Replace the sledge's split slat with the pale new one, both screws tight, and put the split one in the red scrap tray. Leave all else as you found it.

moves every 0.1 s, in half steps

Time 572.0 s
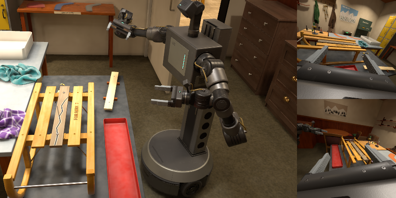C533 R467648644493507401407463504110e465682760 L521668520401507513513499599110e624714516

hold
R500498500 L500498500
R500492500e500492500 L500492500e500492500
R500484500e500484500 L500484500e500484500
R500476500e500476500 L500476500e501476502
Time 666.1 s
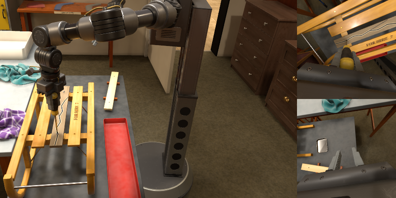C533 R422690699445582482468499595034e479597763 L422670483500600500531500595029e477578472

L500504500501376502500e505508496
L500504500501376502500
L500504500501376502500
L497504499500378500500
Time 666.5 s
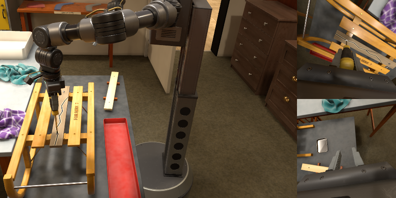C533 R422690699445582482468499595034e479597763 L423670483500600500447500585029e478580471

L497504499500378500500e503510497
L499504498500378500500e500500500
L499504498501378502500e504496498
L499504498501376502500
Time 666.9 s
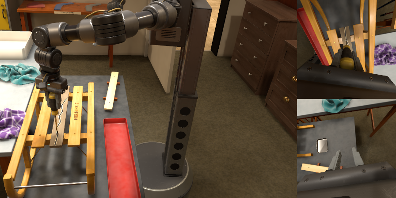C533 R422690699445582482468499595034e479597763 L422670483500600500401500513029e478580472

L500504500500378500500e500502500
L499504498500378500500
L499504498500380500500e500502500
L499504498500378500500e500500500
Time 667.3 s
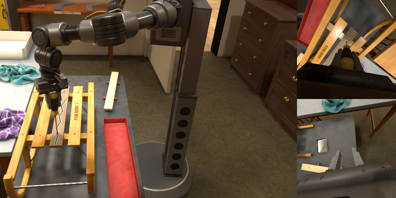C533 R422690699445582482468499595034e479597763 L422670483500600500426500433029e478581471

L500504500500378500500e500496500
L500504500500378500500
L499504498500378500500e500504500
L501504497500378500500e502496499
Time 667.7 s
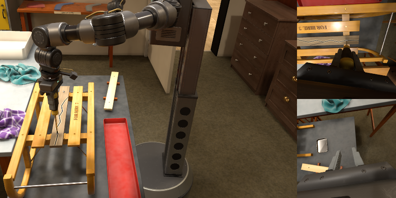C533 R422690699445582482468499595034e479597763 L422670483500600500502500400029e478581472

L502504499500384500500
L502504499500426500500
L502504499502470499500
hold
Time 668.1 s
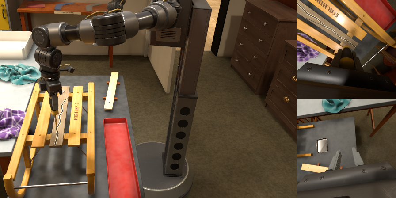C533 R422690699445582482468499595034e479598763 L422670483500600500554500416029e478581471

hold
L500496500500504500500
L500488500500514500500
L500488500500552500500
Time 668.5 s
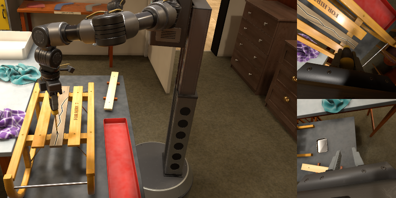C533 R422690699445582482468499595034e479598763 L422669482500600500551500414029e478581471

L502494499500594500500e497484503
L500500500500616500500
L501500502500620500500
L501500502500620500500
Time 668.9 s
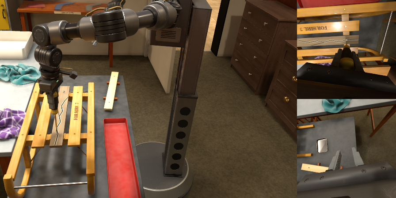C533 R422690699445582482468499595034e479598763 L422669483500600500479500402029e478578472

L500498500500620500500e497484503
L500498500500620500500
L500498500500620500500
L501500502500622500500
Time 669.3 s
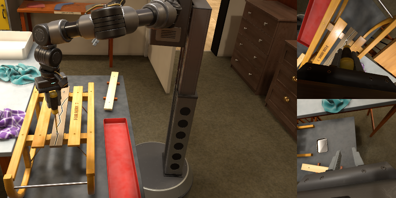C533 R422690699446582482468499595034e479597763 L422669483500600500412500452029e477576472

L500498500498620501500
L500500500498620501500
L502500499500622500500
L500498500500620500500e500502500
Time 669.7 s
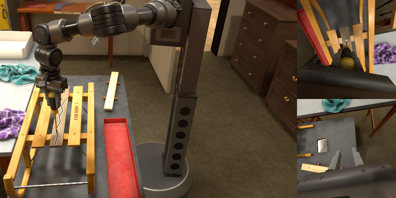C533 R422690699445582482468499595034e479597763 L422669483500600500407500536029e477574473

L502498499500620500500
L502500499500620500500
L500500500500620500500e500500500
L500500500500620500500
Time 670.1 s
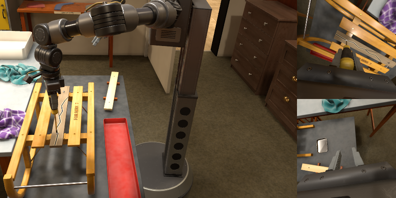C533 R422690699445582482468499595034e479597763 L422669483500600500467500594029e477574473

L502500499500620500500e503506497
L500498500500620500500
L502500499500622500500
L500498500500620500500e500502500
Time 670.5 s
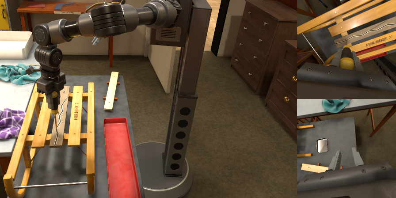C533 R422690699445582482468499595034e479597763 L422669482500600500550500587029e477574473

L500500500500612500500
L500506500500572500500
L500510500500522500500
L502510499500456500500
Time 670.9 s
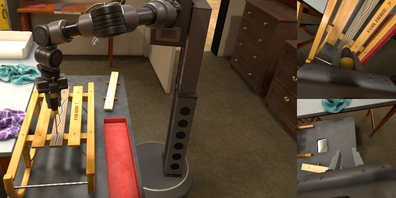C533 R422690699445582482468499595034e479597763 L422670482500600500586500550029e477575473

L500506500500408500500
L500504500500384500500
L500504500500378500500
L500504500501378502500e502506499
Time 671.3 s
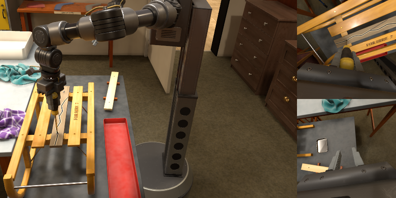C533 R422690699445582482468499595034e479597763 L422670483500600500531500595029e477578472

L500504500501376502500
L500504500501376502500
L498504501500376500500
L497504499500378500500
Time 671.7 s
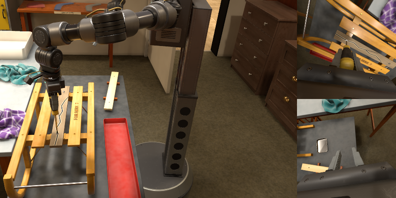C533 R422690699445582482468499595034e479598763 L423670483500600500447500585029e478580472

L499504498501378502500e502510499
L500504500501376502500e502496499
L500504500501378502500
L500504500500376500500
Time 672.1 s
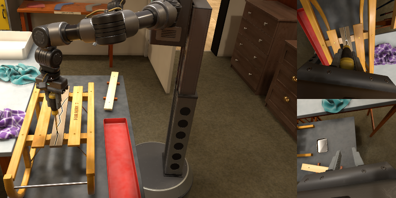C533 R422690699445582482468499595034e479597763 L422670483500600500401500514029e478580471

L499504498500376500500e502502499
L499504498500378500500
L499504498500376500500e500504500
L499504498500378500500e500494500
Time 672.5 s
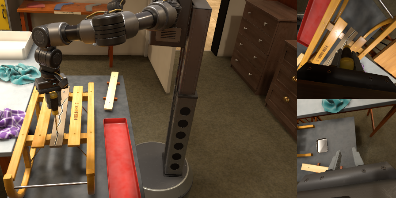C533 R422690699445582482468499595034e479597763 L422670483500600500425500433029e478581471

L499504498500378500500
L500504500500378500500
L502504499500376500500e502502499
L501504497501378502500e499494503
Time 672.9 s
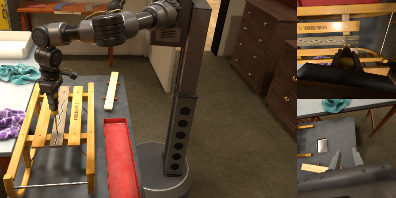C533 R422690699445582482468499595034e479598763 L422670483500600500502500400029e478581471

L502504499500384500500
L500504500500426500500
L500504500502468499500
hold
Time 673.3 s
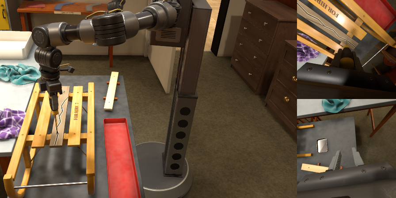C533 R422690699445582482468499595034e479598763 L422670482500600500554500416029e478581471

hold
L502496499500504500500
L502488499500514500500
L500488500500552500500
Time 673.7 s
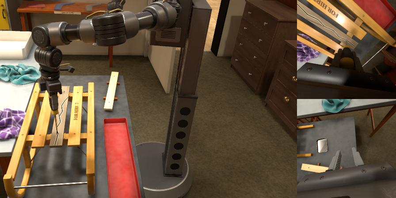C533 R422690699445582482468499595034e479598763 L422669482500600500551500414029e478581471

L501496502500592500500e495488504
L501500502500616500500
L500500500500620500500
L500500500500620500500e497486503
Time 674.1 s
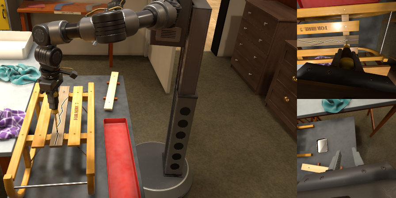C533 R422690699445582482468499595034e479597763 L422669483500600500479500402029e478579471

L500498500500620500500
L500498500500622500500
L500498500500620500500e497486503
L502500499500620500500
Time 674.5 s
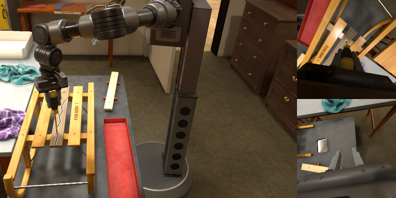C533 R422690699445582482468499595034e479597763 L422668482500600500412500452029e477576472

L501498502500622500500
L501500502498620501500
L500498500500618500500
L502498499500620500500e500506500
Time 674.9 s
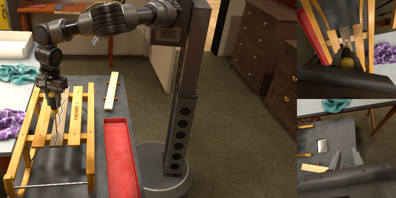C533 R422690699445582482468499595034e479597763 L422668483500600500407500536029e477573473

L500498500500620500500
L502500499500620500500
L500498500500622500500e498498501
L500500500500620500500
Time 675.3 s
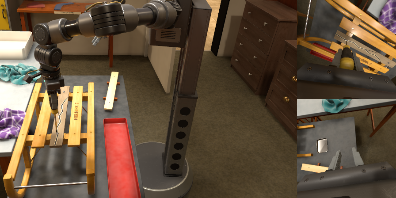C533 R422690699445582482468499595034e479597763 L422668482500600500467500594029e477574473

L500500500500620500500e503506497
L500500500500620500500
L502500499500620500500
L500500500500620500500e500500500
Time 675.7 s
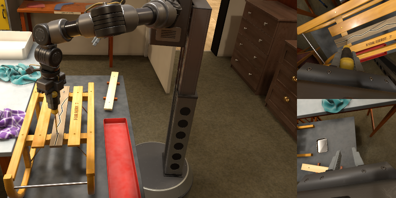C533 R422690699445582482468499595034e479597763 L422669482500600500550500587029e477574473

L500500500500612500500
L502506499500570500500
L500510500500520500500
L500510500500458500500
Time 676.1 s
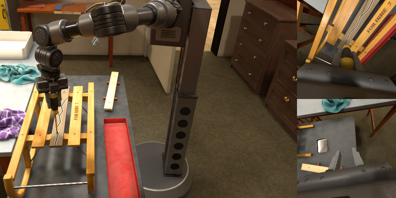C533 R422690699445582482468499595034e479597763 L422670482500600500586500551029e477575473

L500506500500408500500
L500504500501382502500
L500504500501378502500
L500504500501376502500e505508496
